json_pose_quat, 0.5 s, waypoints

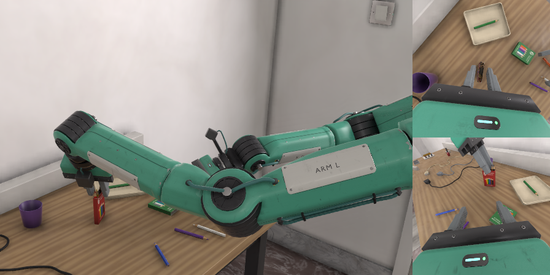R 664 287 870, 53 74 -41, 82 -58 0, 71. L 798 405 879, 22 -41 -88, -87 -49 1, 26. Camera 9 1065 1448, 54 -74 -39, -80 -60 4
{"right": {"position": [0.664, 0.287, 0.870], "rotation": [0.250, -0.747, -0.385, -0.482], "gripper": 0.071}, "left": {"position": [0.798, 0.405, 0.879], "rotation": [0.124, 0.839, -0.489, 0.206], "gripper": 0.026}}

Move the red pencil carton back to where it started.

{"left": {"position": [0.791, 0.417, 0.951], "rotation": [0.124, 0.838, -0.489, 0.206]}}
